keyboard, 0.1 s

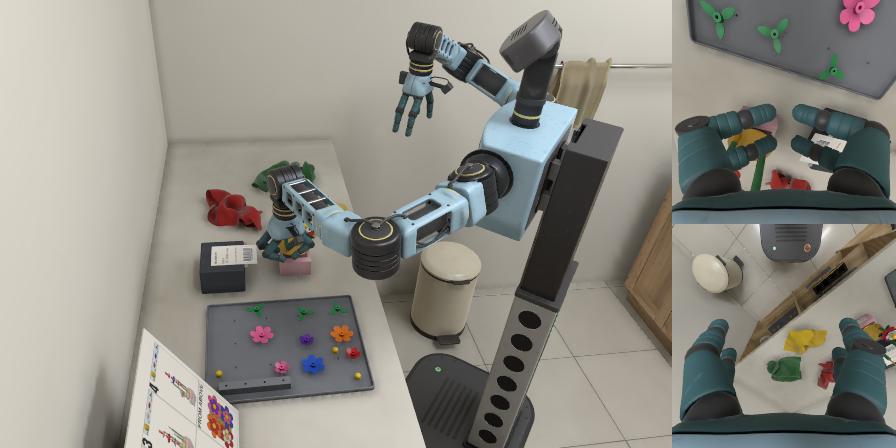R 243 666 1387, 0 100 0, -53 0 -85, 112, tips 19 -66 131, 19 66 131, -19 66 131, -19 -66 131. L -72 895 1067, 0 100 0, -90 1 -43, 13, tips 19 15 109, 19 -15 109, -19 -15 109, -19 15 109. Base. Camera 1855, 3 59 81, 100 -6 0

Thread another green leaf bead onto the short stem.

L> a8 f11 s7 e4 x3
